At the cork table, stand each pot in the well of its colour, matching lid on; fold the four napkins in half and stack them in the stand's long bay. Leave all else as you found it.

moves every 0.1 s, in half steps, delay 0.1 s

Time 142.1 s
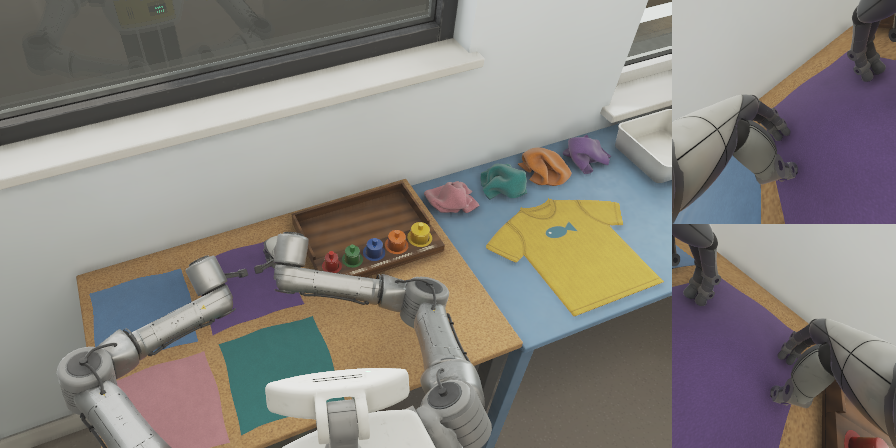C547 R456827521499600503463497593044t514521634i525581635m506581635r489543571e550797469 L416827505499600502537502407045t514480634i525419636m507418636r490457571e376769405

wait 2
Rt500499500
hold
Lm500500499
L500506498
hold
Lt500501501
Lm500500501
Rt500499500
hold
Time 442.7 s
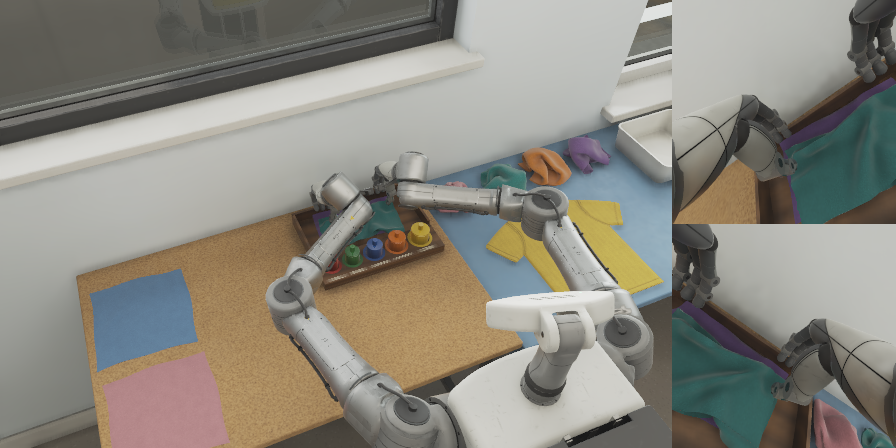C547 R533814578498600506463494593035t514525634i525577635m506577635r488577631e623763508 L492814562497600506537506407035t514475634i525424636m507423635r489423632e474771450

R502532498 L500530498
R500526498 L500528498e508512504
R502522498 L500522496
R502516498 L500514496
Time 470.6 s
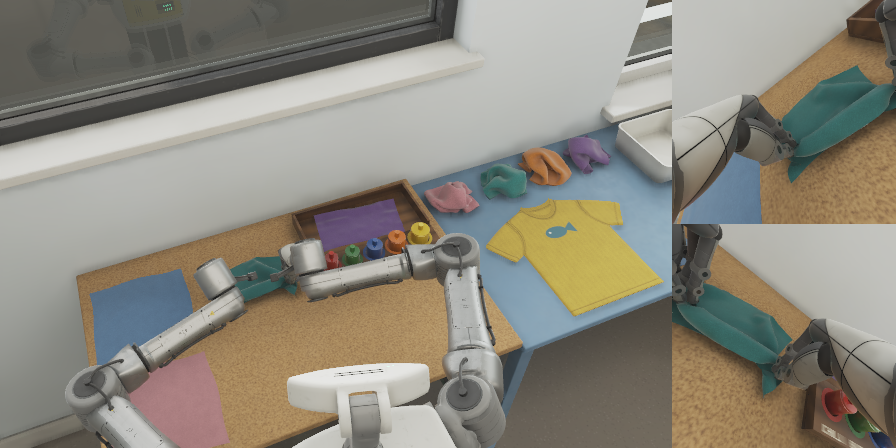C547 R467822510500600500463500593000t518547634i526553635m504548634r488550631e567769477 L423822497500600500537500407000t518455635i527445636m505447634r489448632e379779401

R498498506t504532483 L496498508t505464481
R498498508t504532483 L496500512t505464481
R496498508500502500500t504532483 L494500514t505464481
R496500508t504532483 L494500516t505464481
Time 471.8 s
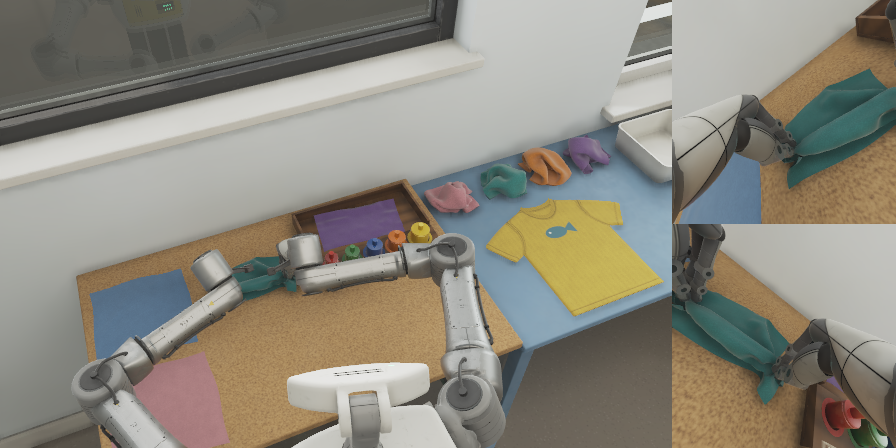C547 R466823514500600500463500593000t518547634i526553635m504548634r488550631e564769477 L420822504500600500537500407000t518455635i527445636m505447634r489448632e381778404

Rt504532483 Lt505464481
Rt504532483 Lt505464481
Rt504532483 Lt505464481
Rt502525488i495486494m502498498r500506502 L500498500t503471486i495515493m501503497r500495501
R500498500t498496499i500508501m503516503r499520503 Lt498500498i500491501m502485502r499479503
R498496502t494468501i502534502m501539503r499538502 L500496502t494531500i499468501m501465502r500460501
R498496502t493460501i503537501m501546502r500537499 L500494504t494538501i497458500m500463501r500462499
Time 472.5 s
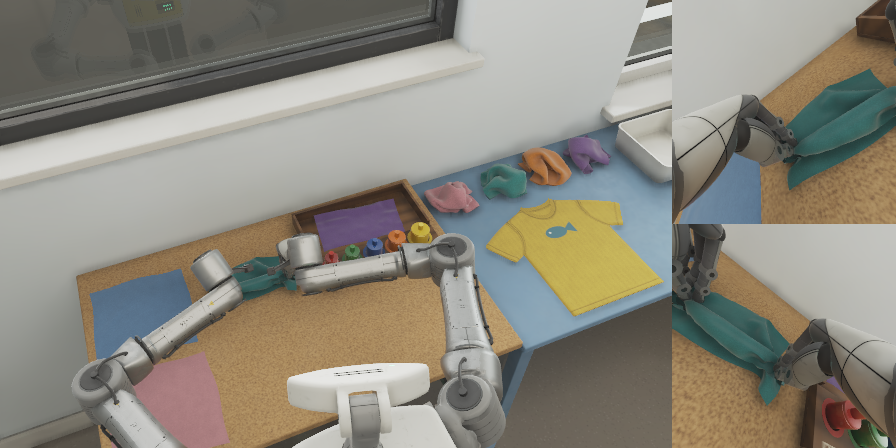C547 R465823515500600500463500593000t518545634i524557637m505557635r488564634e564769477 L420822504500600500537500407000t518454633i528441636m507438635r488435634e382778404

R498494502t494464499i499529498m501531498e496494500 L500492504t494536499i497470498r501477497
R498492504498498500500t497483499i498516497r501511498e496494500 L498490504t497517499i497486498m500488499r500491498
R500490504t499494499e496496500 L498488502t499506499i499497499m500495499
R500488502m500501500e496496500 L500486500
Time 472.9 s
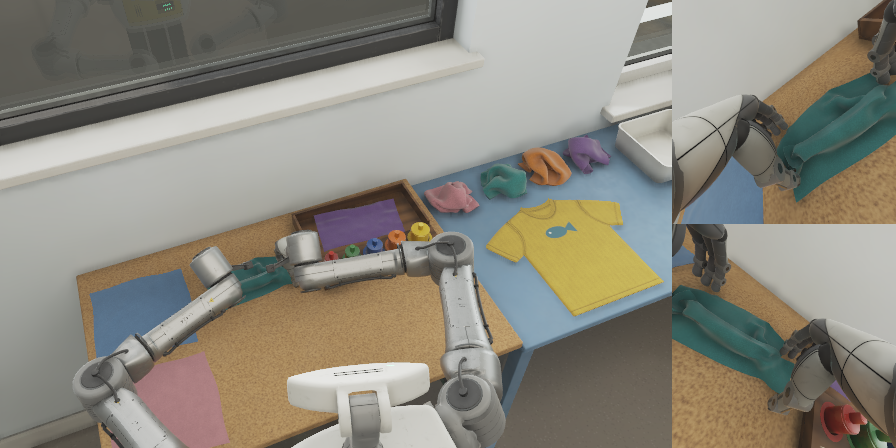C547 R465822516500600499463501593073t511505634i525594636m507596635r488596632e564768478 L420821505500600500537500407074t511494634i525404635m507405636r489403632e382777405

R500484500e492488502 L500482500498500500500
R500480500498500500500e492486502 L500480498
R500480498e496492500 L502478498498500500500
R502478498 L502476498498500500500
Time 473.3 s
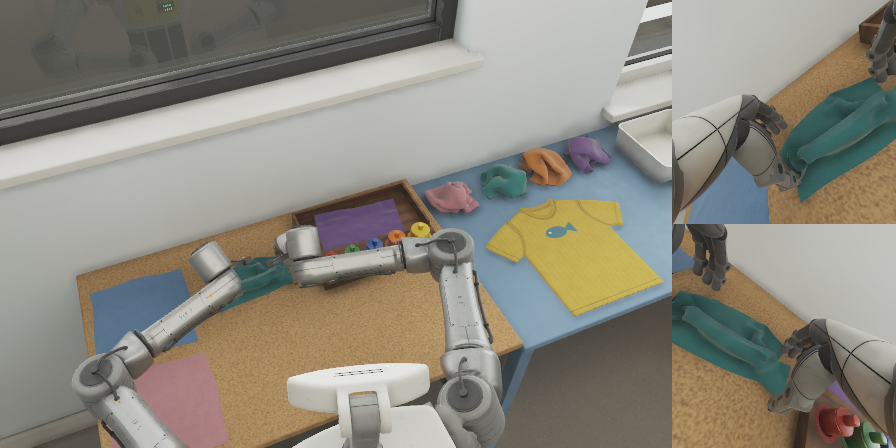C547 R465819516500600498463502593075t511505634i525597636m507597635r489597632e563765478 L419818505500600499537499407075t511495634i525404635m507403635r488403632e382775405

R502478498498500498500 L502478496498500498500
R502480498 L502480494498500498500
R500480496 L504480492498500500500
R502482494498500500500 L506482488498500500500
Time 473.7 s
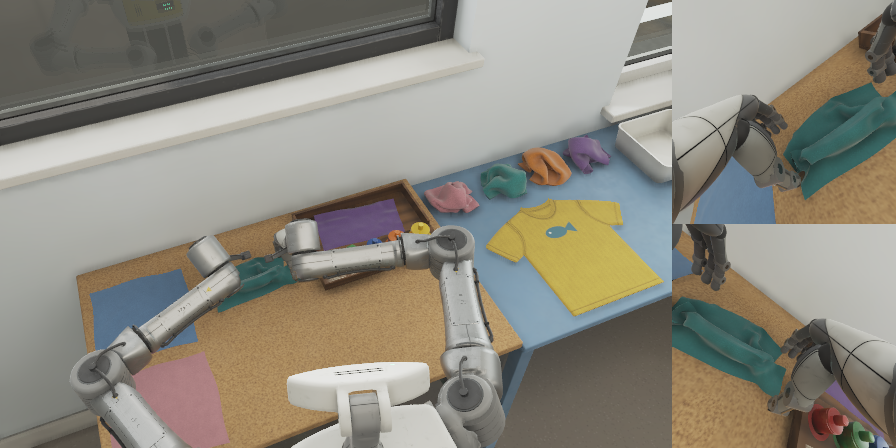C547 R465814516501600497463503593075t511505634i525597636m507597635r489597632e563763478 L420813505501600497537497407075t511495634i525404635m507403635r488403632e382772406

R504482492 L506484486
R506482490498500498500 L506484484498500500500
R506484488 L508486482
R506486486498500500500 L508486482498500498500
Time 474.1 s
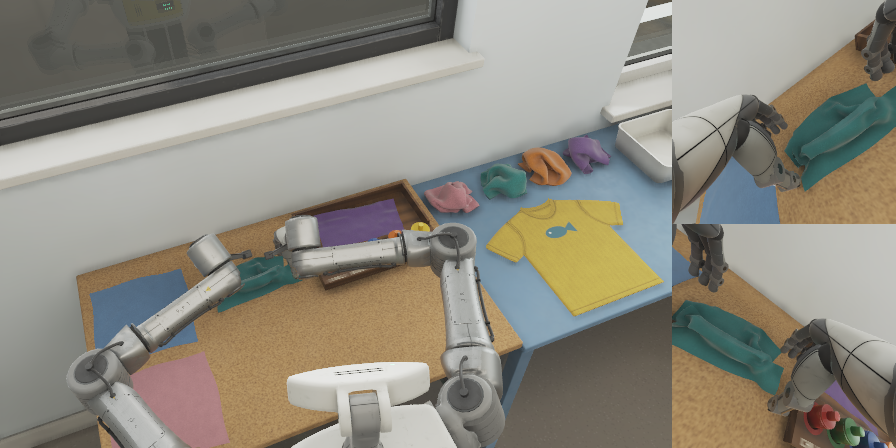C547 R466811514502600496463505593075t511505634i525597636m507597635r489597632e564761478 L421810502501600496537496407075t511495634i525404635m507403635r488403632e381771405

R506484486498500500500 L508486482
R506484486 L508486482498500500500
R506484484498500498500 L508486482498500500500
R506486484 L508486482
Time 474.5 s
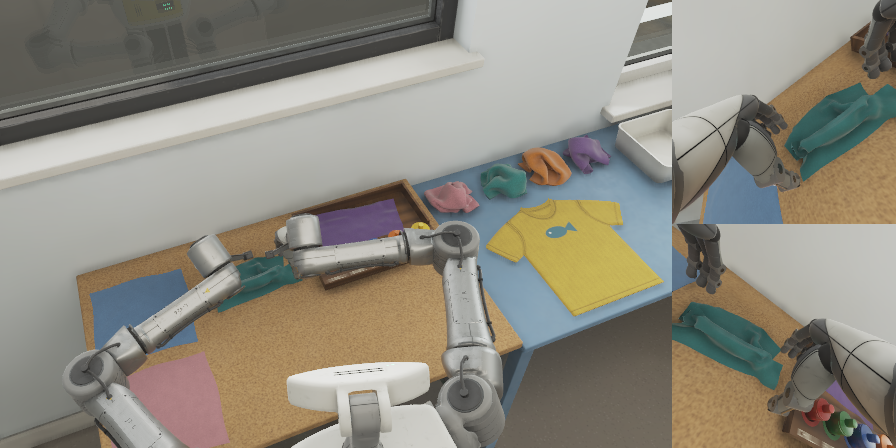C547 R467808511502600495463506593075t511505634i525597636m507597635r489597632e565759478 L423808498502600495537495407075t511495634i525404635m507403635r488403632e380770404

R506486486498500498500 L508486482498500498500
R506486488 L508488482
R506486488498500500500 L506488484498500500500
R506488488 L506488486498500500500
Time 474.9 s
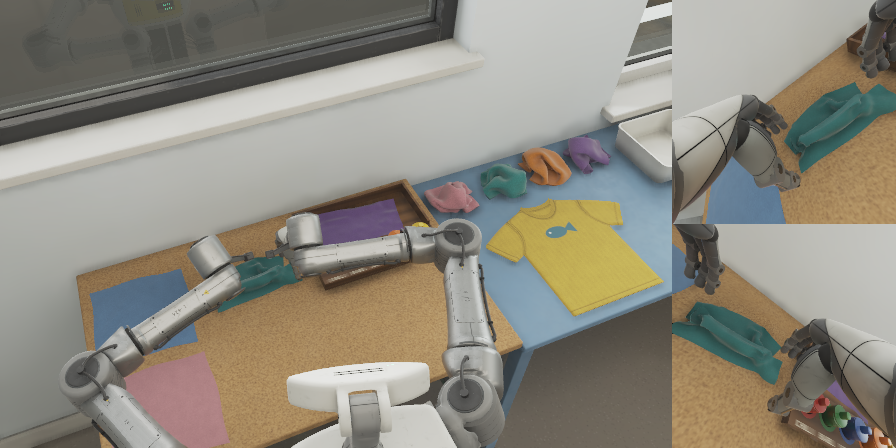C547 R468806509503600493463507593075t511505634i525597636m507597635r489597632e566757478 L424805495503600494537493407075t511495634i525404635m507403635r488403632e379769403

R506490490498500500500 L506490488498500500500
R504490490 L506492488
R502492490 L506492490498500500500
R502492492498500498500 L504494492
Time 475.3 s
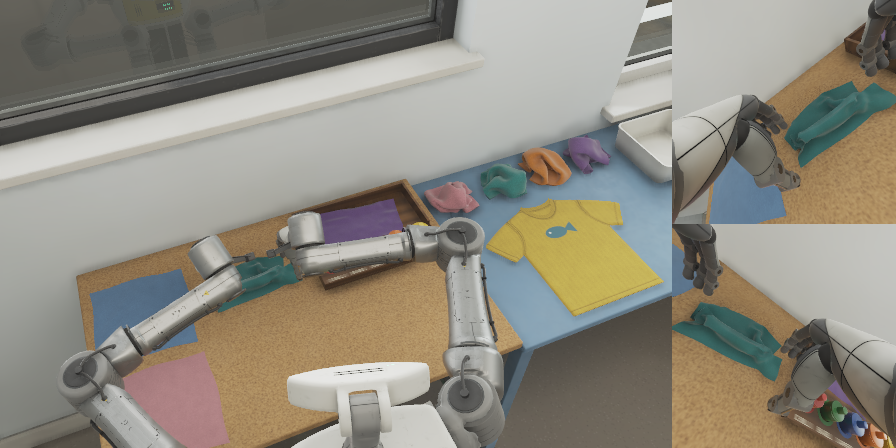C547 R469804507502600492463508592075t511505634i525597636m507597635r489597632e567756478 L425804492502600493537492407075t511495634i525404635m507403635r488403632e378768402

L502494494
R502496496 L502496494
hold
hold
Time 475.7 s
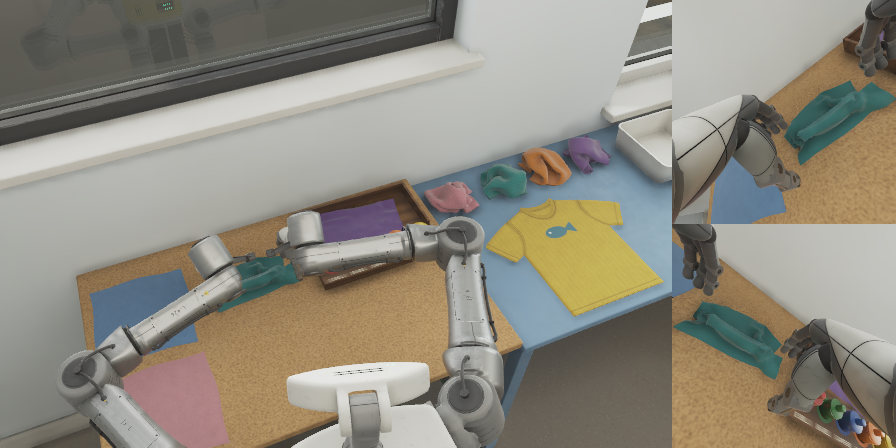C547 R469803506503600491463509592075t511505634i525597636m507597635r489597632e567756478 L425803491502600492537492407075t511495634i525404635m507403635r488403632e378767402

hold
R500500498 L500500498
R498502496500496500500 L502502496
R498504494500494500500 L504506494
R498506494502492500500 L504510492500500498500
R496510494502490502500 L506514490
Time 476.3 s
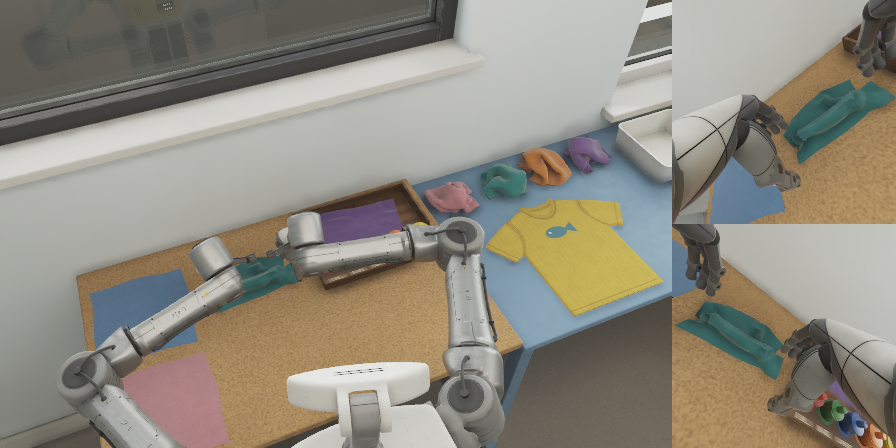C547 R468804506504600491461509591075t511505634i525597636m507597635r489597632e567756478 L426804491502600492537492407075t511495634i525404635m507403635r488403632e378768402

R494514492500488502500 L506518488
R492518490500486500500e500506502 L506520486
R492518490500486500500 L506522486
R492514490500486500500 L506520486
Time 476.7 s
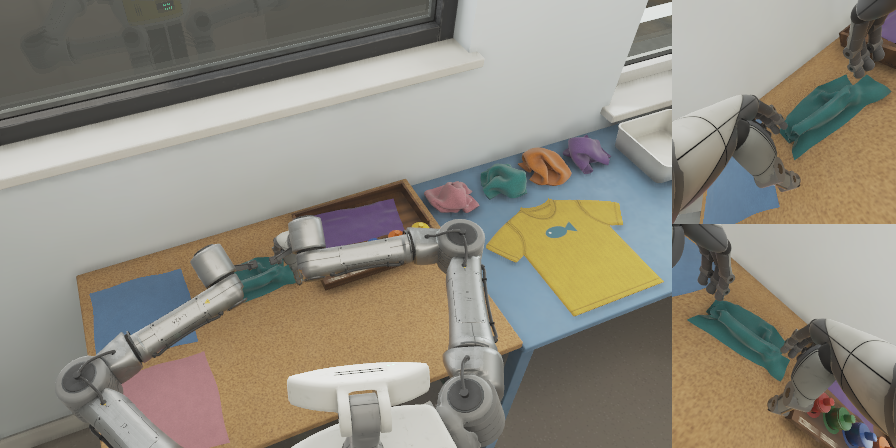C547 R467807504504600492453509588075t511505634i525597636m507597635r489597632e567757478 L427808489503600492537491408075t511495634i525404635m507403635r488403632e377770401

R494516490500486500500 L508520486
R492516492500486500500 L508522488
R492518492500484500500 L506524490e500508500
R492518490500484502500 L504522492e500508500
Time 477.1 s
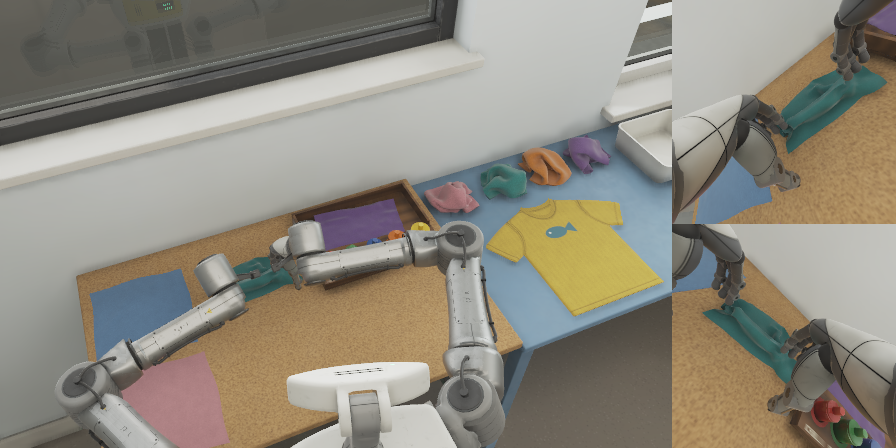C547 R465811503505600493444509582075t511505634i525597636m507597635r489597632e567759478 L428813486503600492537492408075t511495634i525404635m507403635r488403632e377774399

R494518490500486502500 L504522492
R496520492500490500500 L504524494
R496526494500492500500 L502524496
R498530496 L500524498
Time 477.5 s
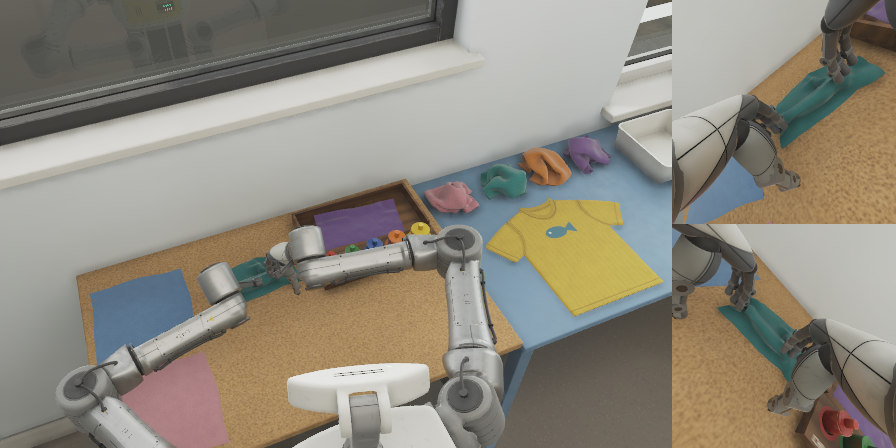C547 R463815501506600493435509576075t511505634i525597636m507597635r489597632e567763478 L429818485503600492537491407075t511495634i525404635m507403635r488403632e376776399

R500532498 L500522498
R500530498 L500518498
R500524498 L500514498
R502516498 L502510498
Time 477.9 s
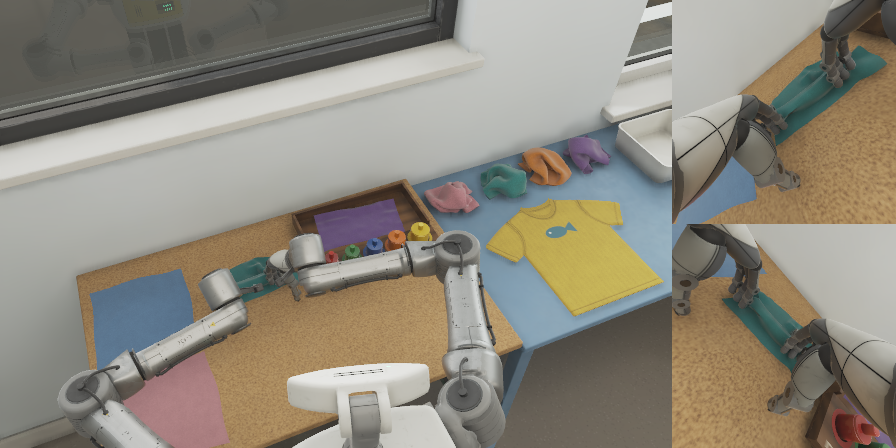C547 R463822501506600493434509575075t511505634i525597636m507597635r489597632e567767477 L428823485503600492537491407075t511495634i525404635m507403635r488403632e376779398

R502510498 L502506498
hold
hold
hold
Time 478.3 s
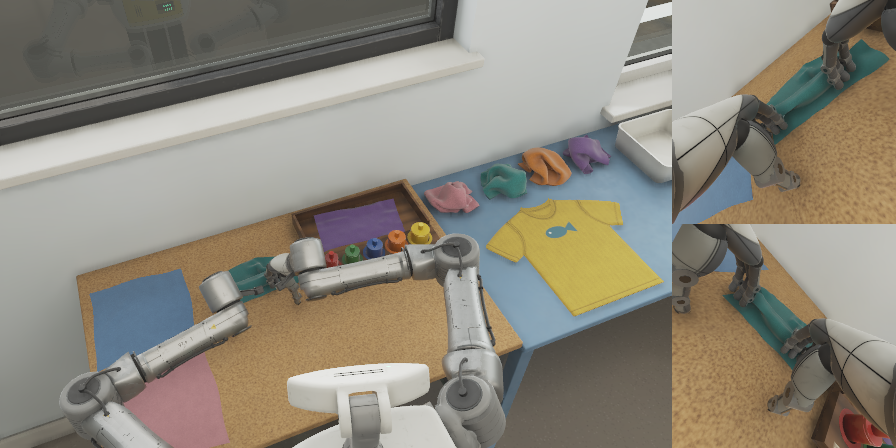C547 R463825501505600493434509575075t511505634i525597636m507597635r489597632e567769477 L428825485503600492537491408075t511495634i525404635m507403635r488403632e377780398

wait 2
R502500498 L502500500
L502504500
R500500498 L500506498
R500500498 L500504498
L500506498
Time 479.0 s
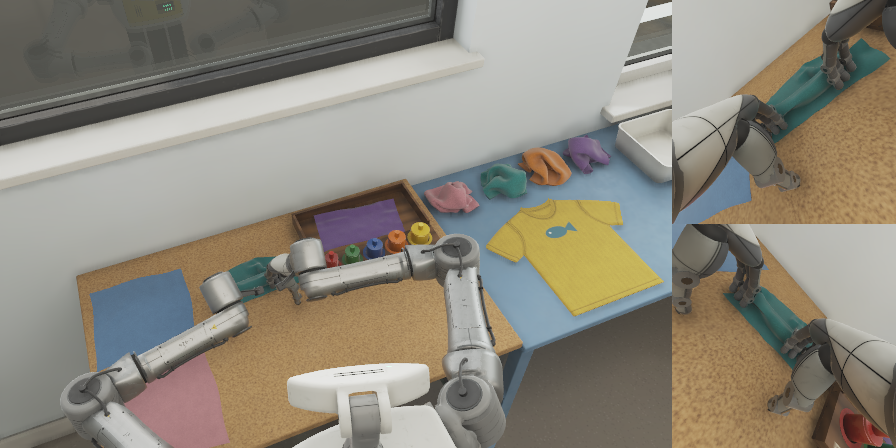C547 R463825501505600493434509575075t511505634i525597636m507597635r489597632e567769477 L428826485503600492537492407075t511495634i525404635m507403635r488403632e377781398

R500500500 L502508498498500498500
R500502500 L502506496
Li500499500m500500501
R502500496 L502506494m500500501
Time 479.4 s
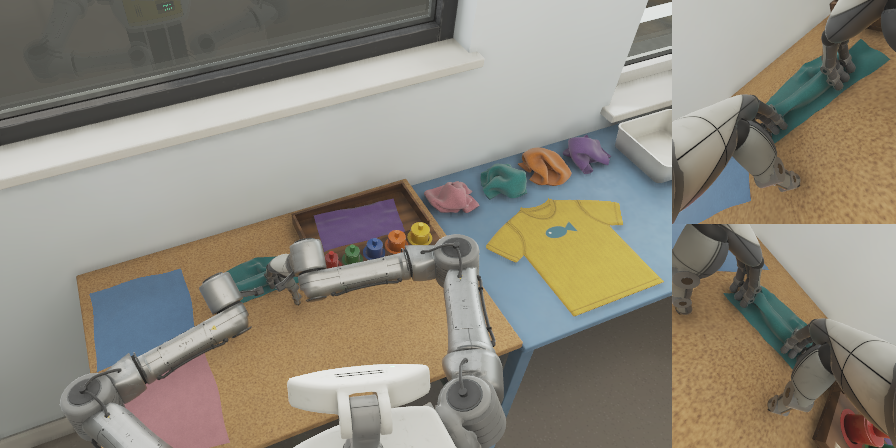C547 R463826501505600493434509575075t511505634i525597636m507597635r489597632e567770477 L429826485504600493537492407075t511495634i525404635m506403635r488403632e377781398

R504498492 L504504490
R508500486 L506506486
R508500482 L508506480m500502501
R509502476 L509506474m500505501
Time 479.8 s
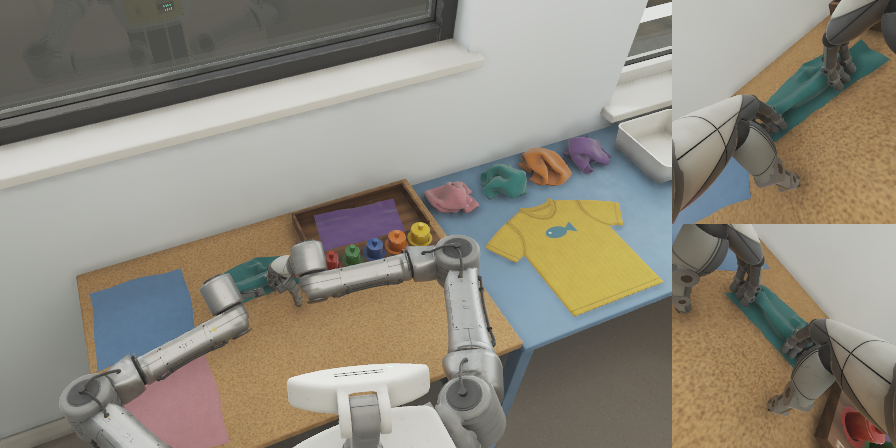C547 R464826499505600494434508575075t511505634i525597636m507597635r489597632e568770477 L429826484504600493537492407077t511495634i525403635m506399635r488403632e376781397

R511504470 L511506468m500507501
R513504466 L513506466496500500500m500508501
R515504466m500497501 L513506466m500509501
R515504466 L513506466m500510500
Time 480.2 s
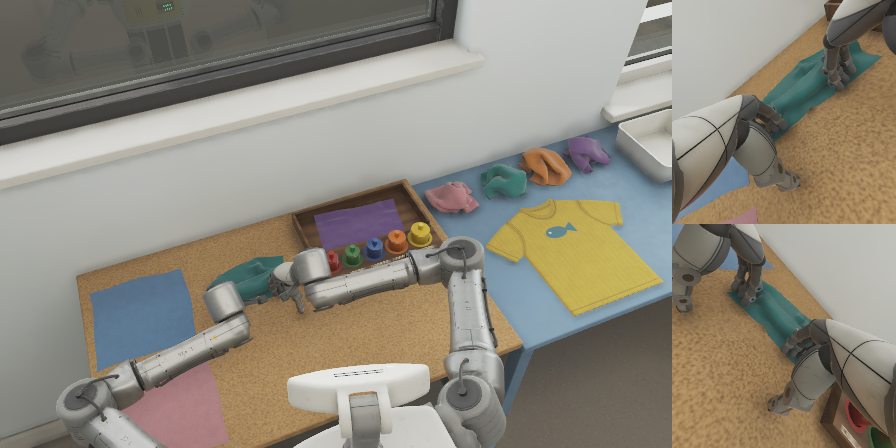C547 R466826494505600494434508575076t511505634i525597636m506599635r489597632e570771477 L431826479503600493537493407078t511495634i525403635m506399635r488403632e375782395

R515504464m500495501 L513506464
R515504464 L513504464m500509500
R515506464m501494500 L513504464
R515506464m501494500 L513504466m500505500
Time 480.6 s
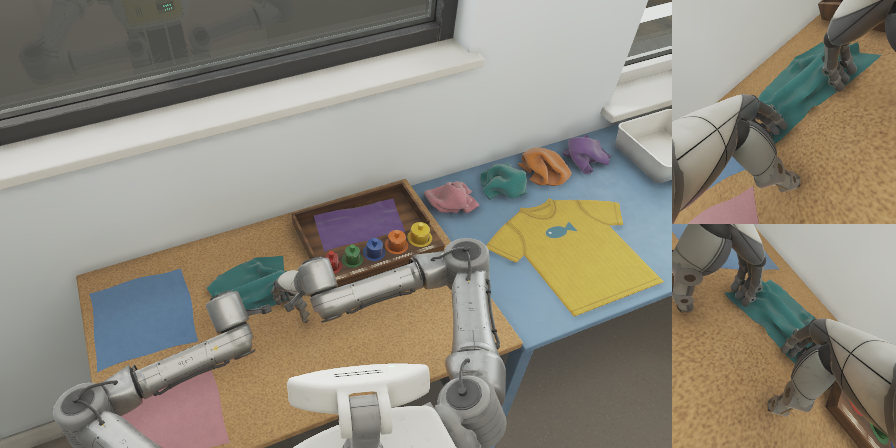C547 R469826487505600495434507575077t511505634i525597636m506600636r489597632e573772476 L434826472503600493537493407074t511495634i525403635m507405635r488403632e374783393

R515504464m501493500 L513504466m500503500
R515504464 L513504466
R515504464 L513504464m500502500
R515504464 L513504464m500501500
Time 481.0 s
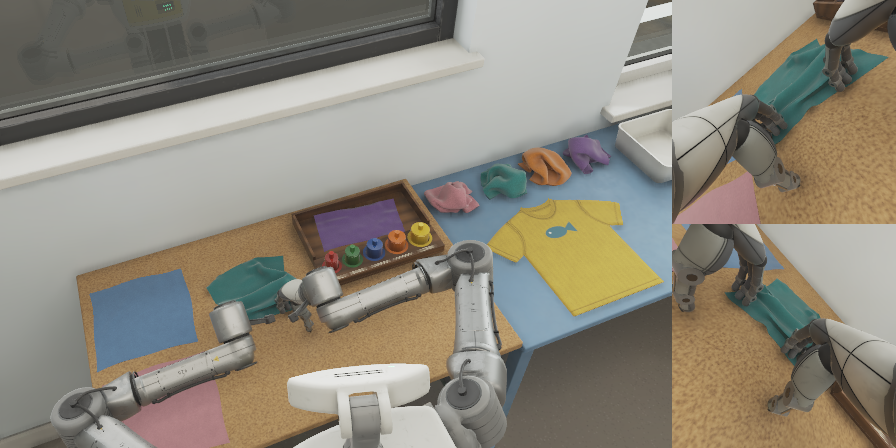C547 R471826480505600495434507575075t511505634i525597636m507596635r489597632e575773476 L436826465503600493537492407074t511495634i525403635m507406635r488403632e373784391

R515504464m500496500 L513504466
R515504464 L515504466
R515504464 L515504466m500502501
R515504466m500497500 L513504466
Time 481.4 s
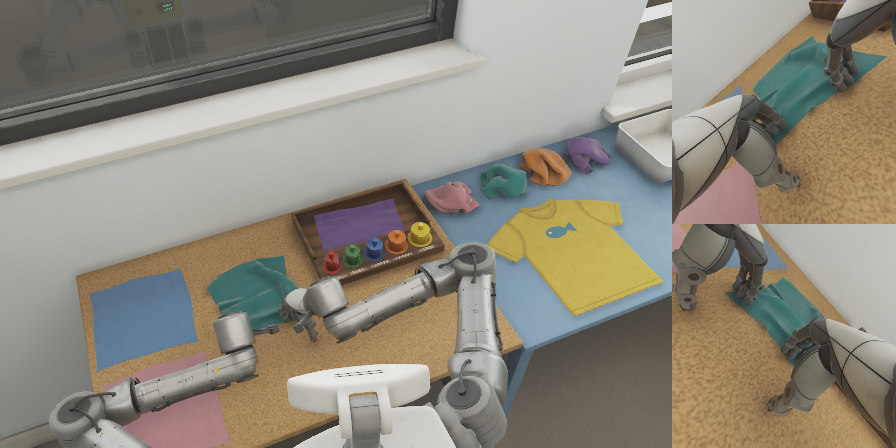C547 R474826473505600495434507575075t511505634i525597635m507596635r489597632e577774475 L439826458503600493537492407075t511495634i525403635m507404635r488403632e372786390

R513504466 L511506468
R511504472m500498500 L511506472
R509504478i501499500 L509506476
R508504482 L508506482m499506500
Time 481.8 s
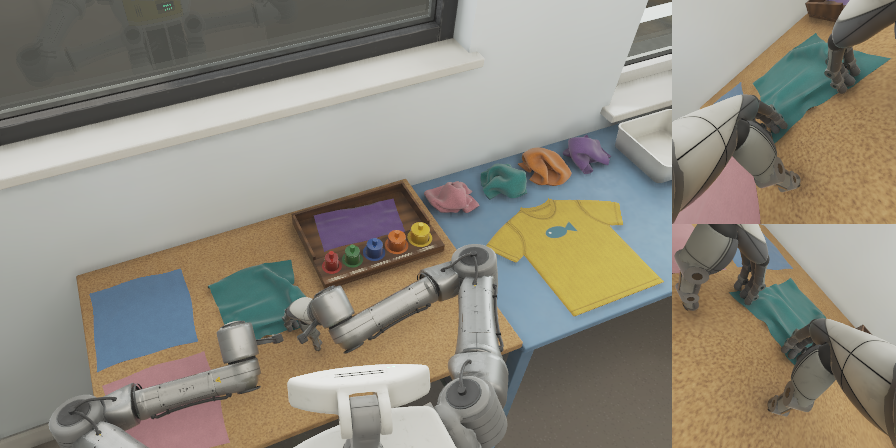C547 R477826466505600495434507575075t511505634i524598635m507595635r489597632e578776475 L441826453503600493537493407076t511495634i525403635m507401636r488403632e372787389

R506504488m500498501 L506506486m499507500
R504504492i500498500
Lm500507500
Ri499500500
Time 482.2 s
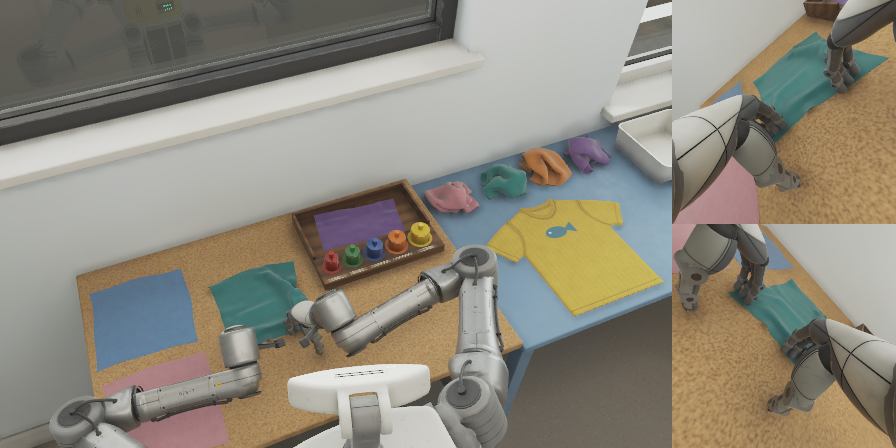C547 R478826464505600495434507575075t511505634i525597635m506597635r489597632e578776475 L442826450503600493537493407076t511495634i525403635m506402635r488403632e372787388

Ri500501500 Lm500507500
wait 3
Li500501500
Rt500502500i500498500r500499500 L500504496t500498500i500503500m500503500r500501500
R502498498t501505500i500495500m500494500r500496500 L500496498t501495500i500506500m500501500r500505500
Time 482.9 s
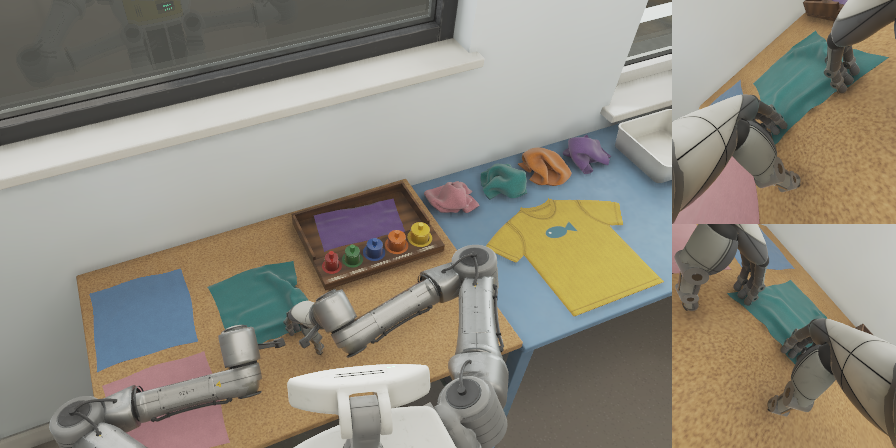C547 R478826464505600495434507575075t511505634i525597635m506598635r489597632e578776475 L442826450503600493537492407075t511495634i525403635m506404635r488403632e372787388

R500490502t501508500i500491500m500491500r500492500 L500488500t501492500i500509500r500508500
R500474506498502498500t502510500i500490500m500489500r500490500 L498472504498500498500t502490500i500511500m500499500r500510500
R498460512498504498500t502511500i500489500m500490500r500489500 L496460510t502489500i500511500r500510500
R495454524498508498500t501509500i500495500m500495500r500495500 L491456524t501491500i500505500r500505500
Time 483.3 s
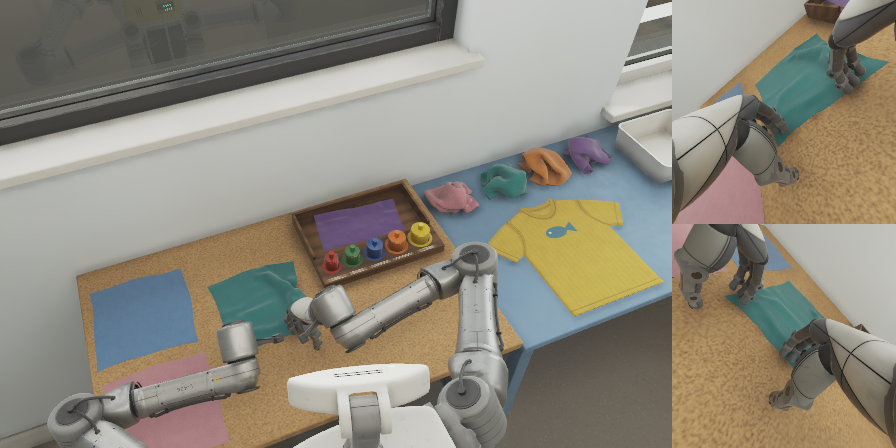C547 R478823465506600493435509575055t513515634i525586635m506587636r489587632e578774475 L442822451504600491537491407059t513485634i525414635m506405635r488412632e372786389

R491456540500510500500t500503500i500495500m500495500r500495500 L485456540t500497500i500504500r500505500
R487458554502510500500t500502500 L479456555t500498500r500504500
R487460560502512502500t500506499i499495499m500497499 L479458561502500502500t500495499i500504499m500503500r500501500
R485460562504512502500t500499500i500499500m500499500e490472504 L477460563504500502500t500501500i500501500m500501500r500501500e508470520
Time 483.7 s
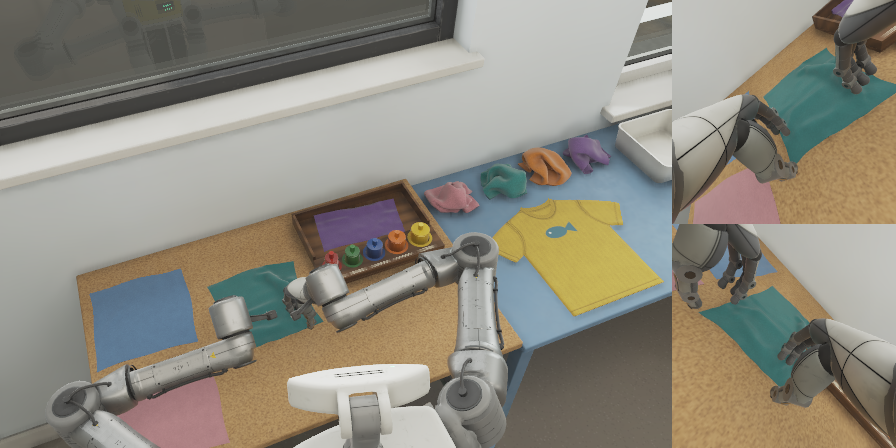C547 R475813477505600493441509580041t514522634i525579635m506580635r489581632e576766476 L438812463504600491537490407049t514478634i525420635m506405635r489419632e373777393

R486460564504512502500t500502500i500498500m500498500e484472502 L477460563506500502500t500500501m500504500e508468520
R486460564504512502500t500499500i500502500m500500501e484478504 L477460563506500502500t500501501m500507501e510476520
R485464562504512502500i500501500e482484502 L477464563m500510500e515480524
R484468564504512502500t500499500m500501500e478486505 L478470565504500502500m500511500
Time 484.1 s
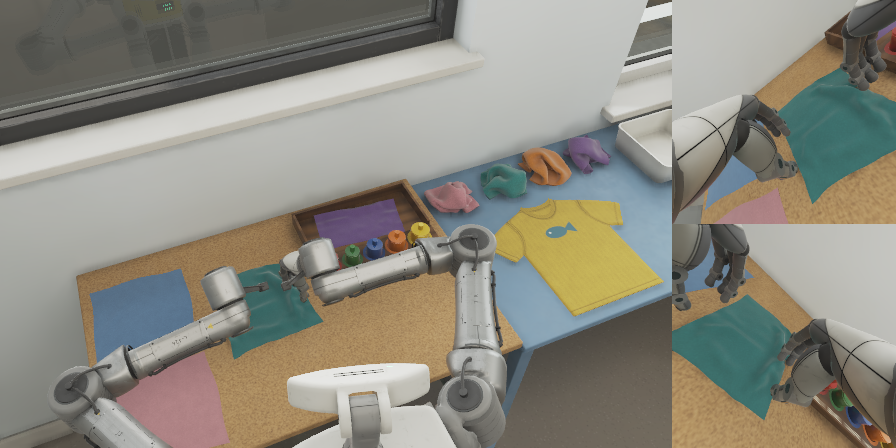C547 R472806489504600494448507585040t514523634i525579635m506579636r489581632e574761477 L433805475503600493537493407046t514478634i525420635m506411635r489419632e374772397

R484474566504512502500e476492505 L476476565506498502500t501488497i499506499m500501499
R482480566504510502500e476494505 L476482567t500500499i500500501m500501500
R480486567504508502500e470496503 L474488569504500502500i500499500m500502500
R480490569504508502500e468500503 L474494571t499506501
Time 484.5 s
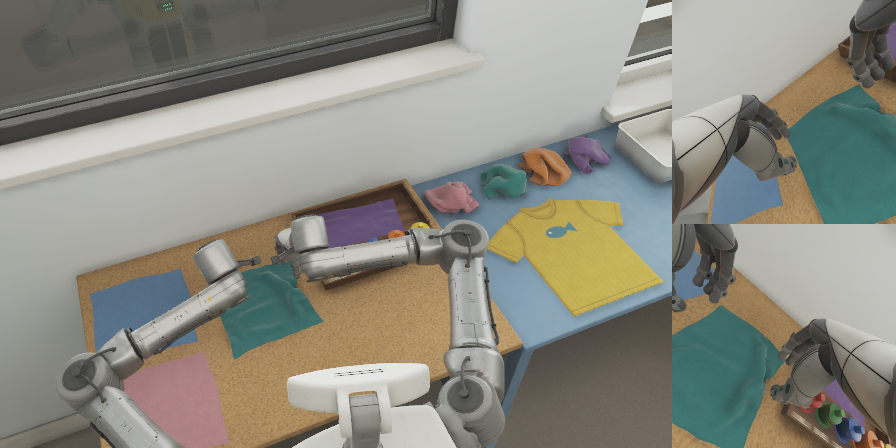C547 R468801504503600495455505589041t514522634i525579635m506580636r489581632e569758478 L428800490502600495537495407038t515474633i525422635m506417635r489419632e378768402

R478494571504508502500e464504503 L474498571506500502500i500499500m500503500
R478498569504506502500e460504501 L474498569
R479496563506506502500 L475496563
R483496552506506502500 L481498552504500502500
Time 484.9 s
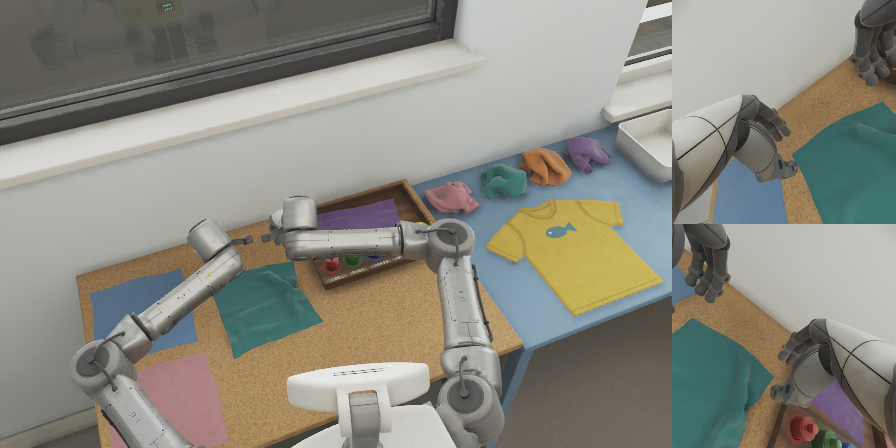C547 R463800520502600497459504591041t514522634i525579635m506580636r489581632e561757478 L422800506501600496537496407041t514478634i525420636m506420635r489419632e383767408

R487498540504504502500 L485500542
R491498528 L489500530
R494498518502502500500 L492498518
R498498508
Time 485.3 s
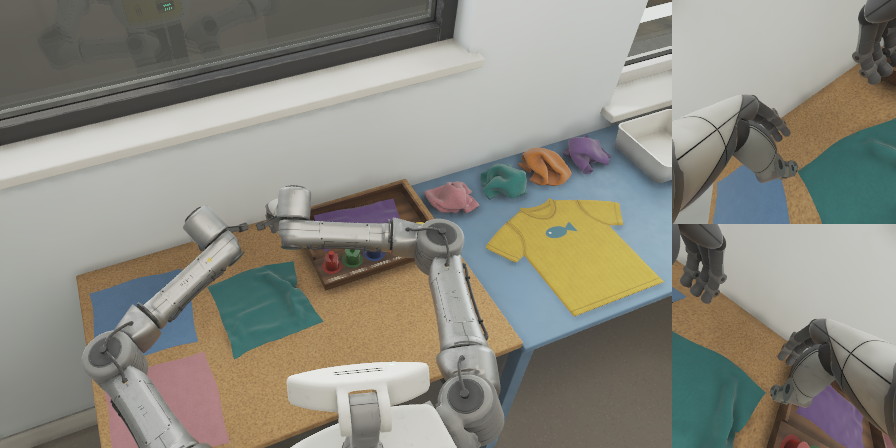C547 R460799529501600498462502592041t514522634i525579635m506580636r489581632e556758478 L419800515501600497537497407041t514478634i525420636m506420635r489419632e388766412

L500498500
hold
L500500498502500500500
hold
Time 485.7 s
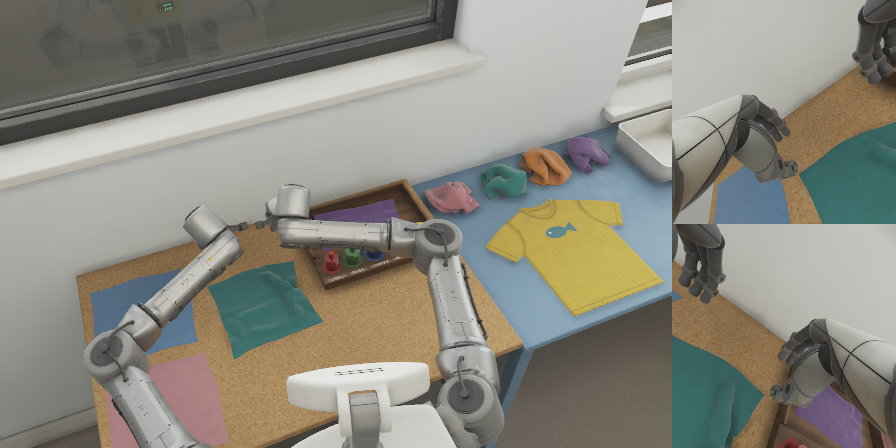C547 R460799529501600499462502593041t514522634i525579635m506580636r489581632e555758478 L419800516501600498537498407041t514478634i525420636m506420635r489419632e389766413

hold
hold
hold
R500498498
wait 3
B500498500
B500490500
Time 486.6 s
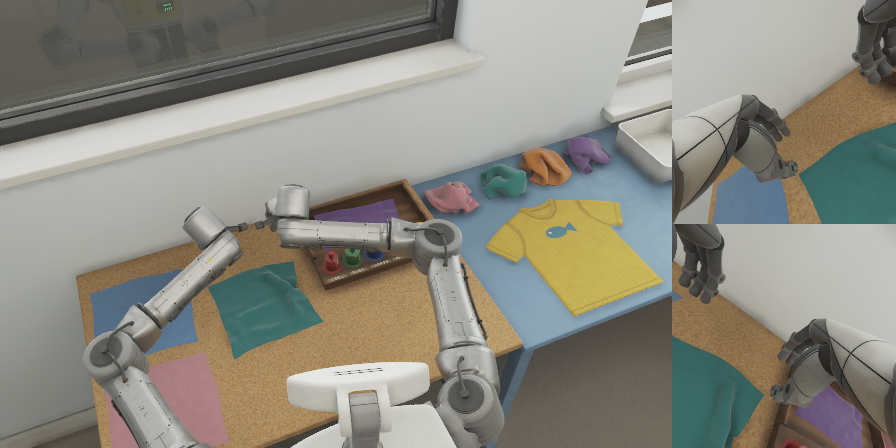C547 R460799529501600499462502593041t514522634i525579635m506580636r489581632e555758478 L419800516501600499537498407041t514478634i525420636m506420635r489419632e389766413

B500479500
B501467500
B501458500
R506500500500500502500 B501449501
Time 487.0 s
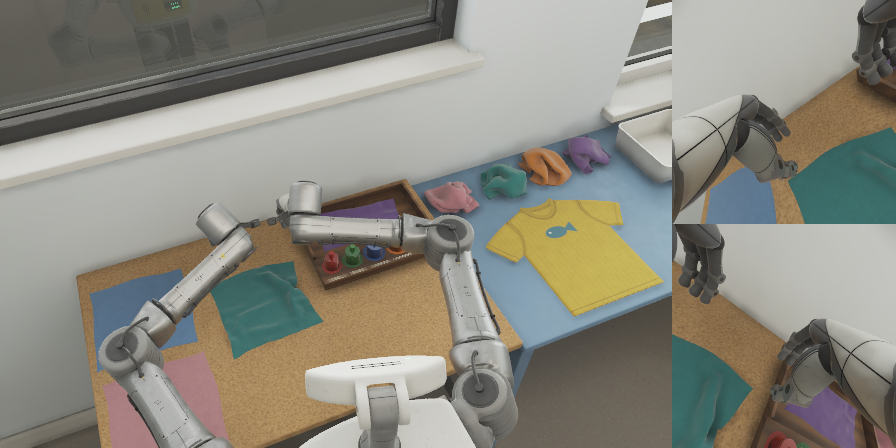C547 R470799533501600499462501593041t514522634i525579635m506580636r489581632e562758481 L428800519501600499537498407041t514478634i525420636m506420635r489419632e397766416

B500443501
B500438500
B501435500
B501433500
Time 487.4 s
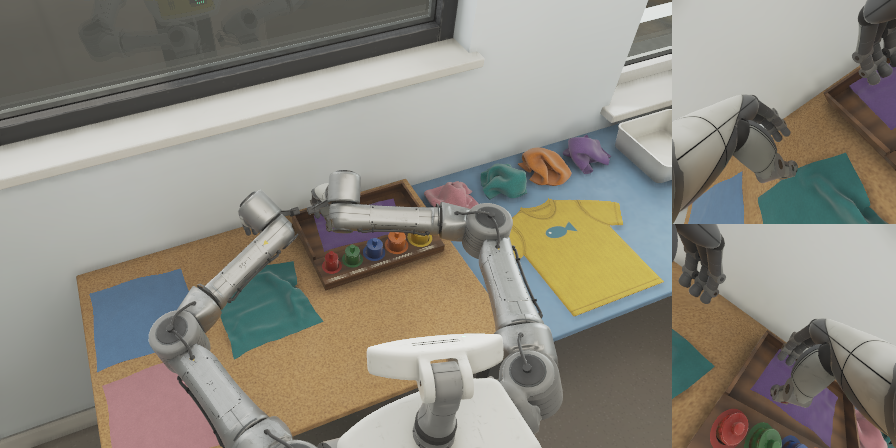C547 R493799543501600499462501593041t514522634i525579635m506580636r489581632e585758490 L452800529501600499537499407041t514478634i525420636m506420635r489419632e419766425

B501434500
B501437500
B501442500
B500450500
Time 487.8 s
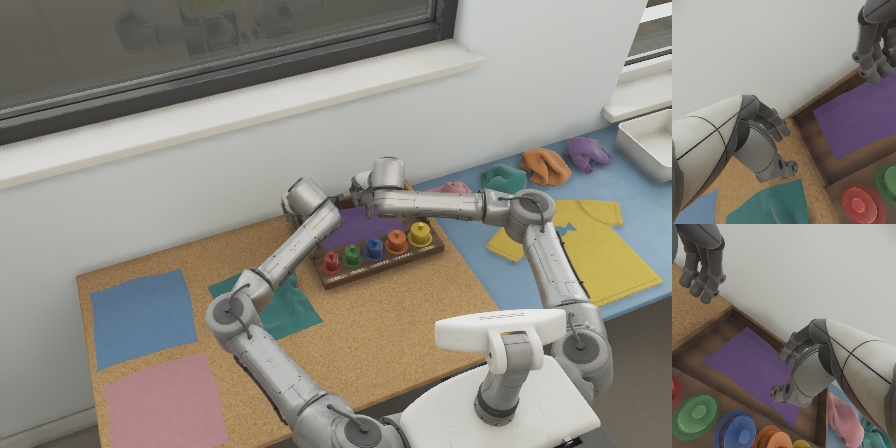C547 R519800554501600499462501593041t514522634i525579635m506580636r489581632e611758501 L478800540501600499537498407041t514478634i525420636m506420635r489419632e445766436

B500458500
B501467500
B501478500
B500489500
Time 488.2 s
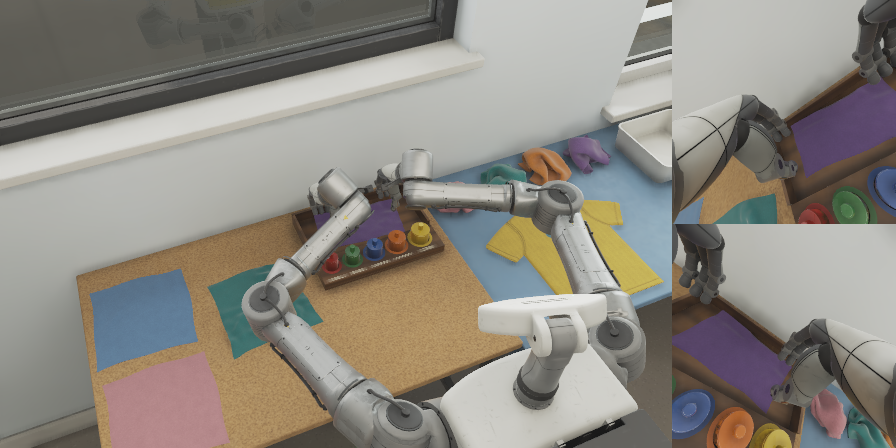C547 R535799560500600499462501593041t514522634i525579635m506580636r489581632e628758508 L494800546501600499537499407041t514478634i525420636m506420635r489419632e462766443

hold
hold
hold
hold
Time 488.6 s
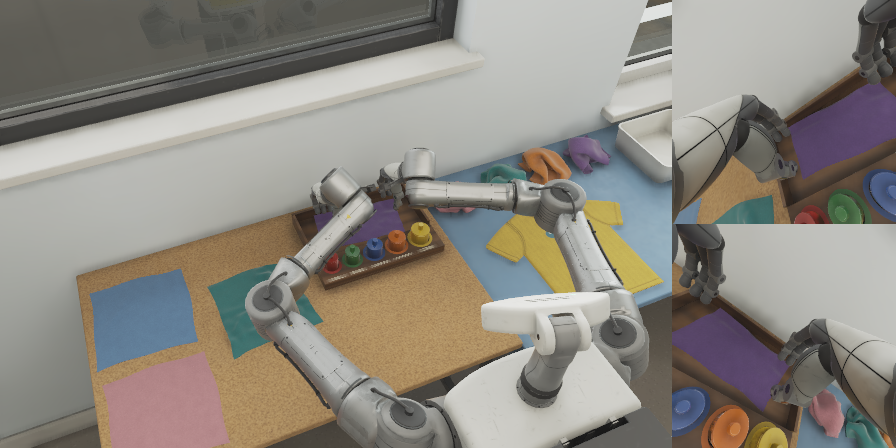C547 R536799560501600499462501592041t514522634i525579635m506580636r489581632e631758509 L494800546501600499537498407041t514478634i525420636m506420635r489419632e465766444

hold
hold
hold
R502502498 L500502498
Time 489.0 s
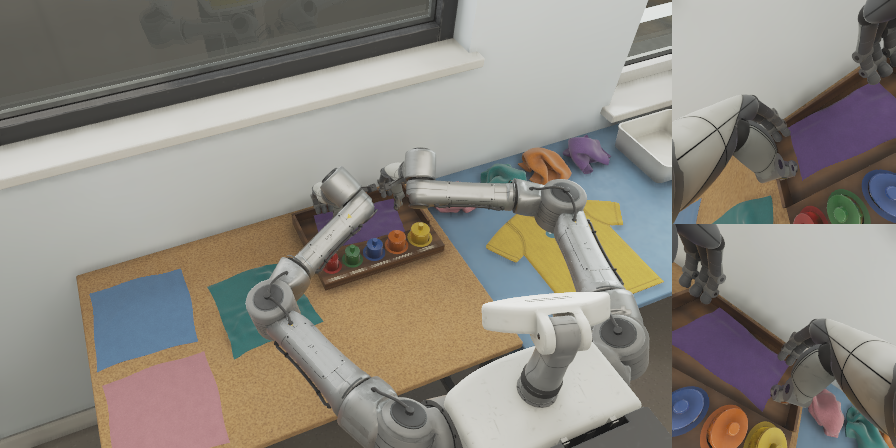C547 R536800560501600499462501593041t514522634i525579635m506580636r489581632e631758509 L495800547501600499537498407041t514478634i525420636m506420635r489419632e465766444

R502506500 L502506500
R502510502502502502500 L502510502502502502500
R504516502504504502500 L502514504504504502500
R504522502504504502500 L502522506504504502500
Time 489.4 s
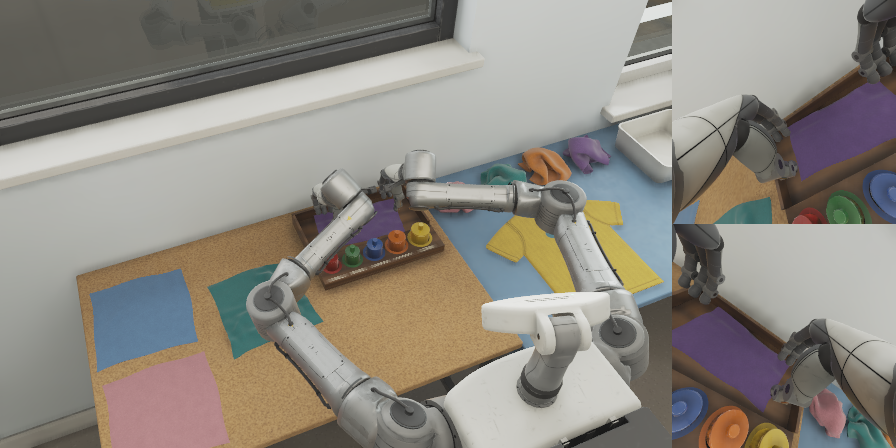C547 R536802561500600500463500593041t514522634i525579635m506580636r489581632e631759509 L495802547500600499536499407041t514478634i525420636m506420635r489419632e465767444

R504526504504506502500 L502526508504504502500
R506532504504506502500 L502528510504504502500
R506532504504506502500 L502530510506506502500
R504532504504504502500 L502532508
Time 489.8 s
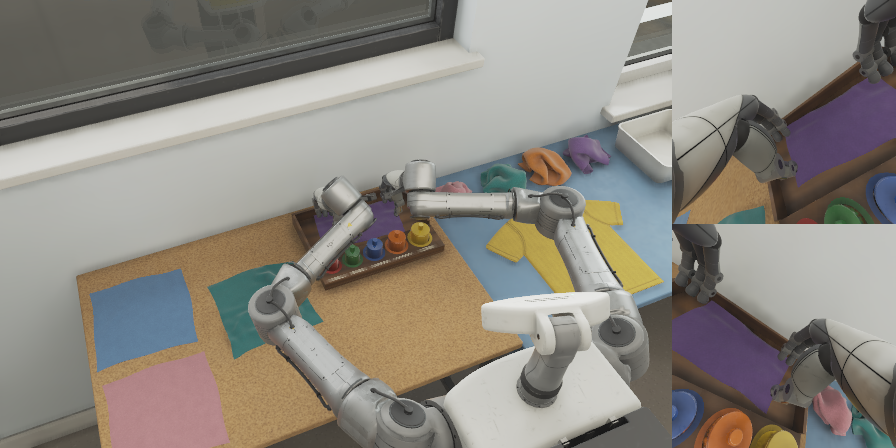C547 R537808562499600503467497594041t514522634i525579635m506580636r489581632e632763509 L495808550499600502533502406041t514478634i525420636m506420635r489419632e466771444

R502532502504504502500 L502532506504504502500
R502532500 L502534504
R502534500 L500534502
R502532500e494516498 L500530500
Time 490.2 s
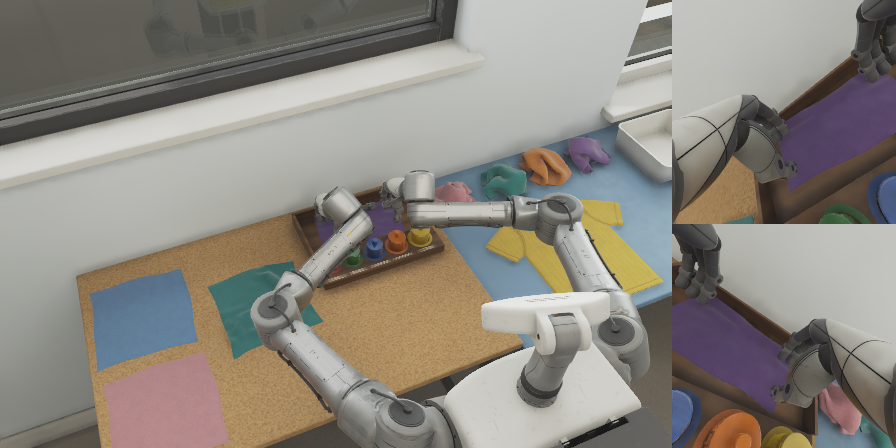C547 R537816563498600505469495595041t514522634i525579635m506580636r489581632e632768509 L495816551498600504531505405041t514478634i525420636m506420635r489419632e466776443

R502530498 L500530498502500500500
R502524498 L500526498
R502520498 L502520498
R500512498 L502514498
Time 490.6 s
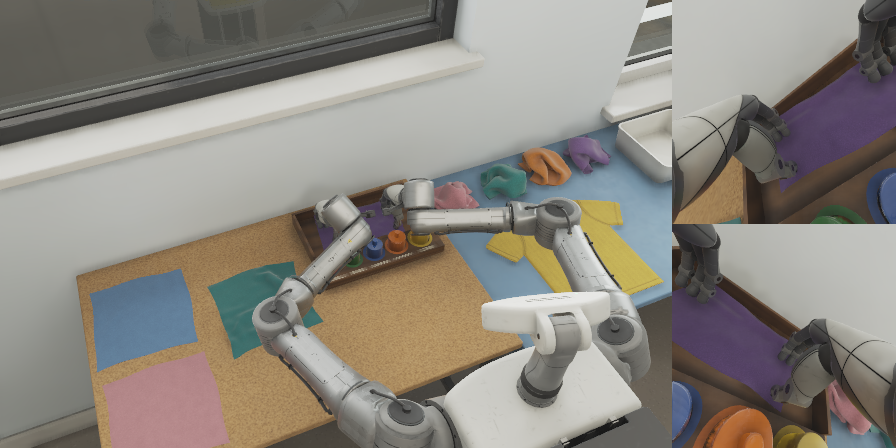C547 R538822563498600505469495595041t514522634i525579635m506580636r489581632e632772508 L495822552498600505531505405041t514478634i525420636m506420635r489419632e467780443

R500508498 L500508498
L500502498
hold
hold
hold
